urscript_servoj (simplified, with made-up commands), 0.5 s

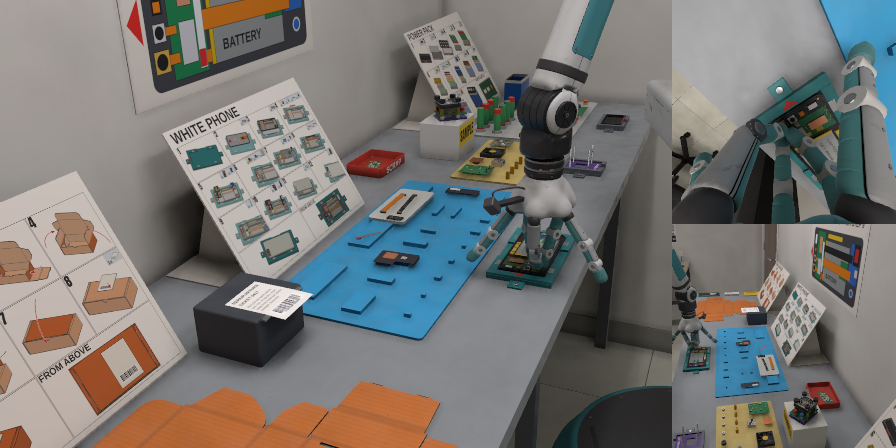R joints -38 30 126 0 24 147, 389 252 33, 0 0 -100, -32 -95 0, 0, tips 0 -6 145, 101 -33 139, 7 6 145, -5 4 150, -103 -33 137. Torso joints 704. Base. Camera 519 1361 576, 16 -90 -39, -99 -15 -6
servoj([-0.6546, 0.5245, 2.1926, -0.0082, 0.4213, 2.5597])
rq_move(255)
set_thumb([0.000, -0.006, 0.145])
set_index([0.101, -0.033, 0.139])
set_middle([0.007, 0.006, 0.145])
set_ring([-0.005, 0.004, 0.150])
set_little([-0.103, -0.033, 0.137])
set_torso([0.704])
set_base([0.000, 0.000, 0.0000])

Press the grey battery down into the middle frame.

servoj([-0.5800, 0.4652, 2.2752, -0.0124, 0.3991, 2.4892])
rq_move(160)
set_thumb([0.000, -0.038, 0.146])
set_index([0.112, -0.036, 0.129])
set_middle([0.023, 0.030, 0.146])
set_ring([-0.022, 0.031, 0.146])
set_little([-0.113, -0.036, 0.129])
set_base([0.000, 0.000, 0.0002])
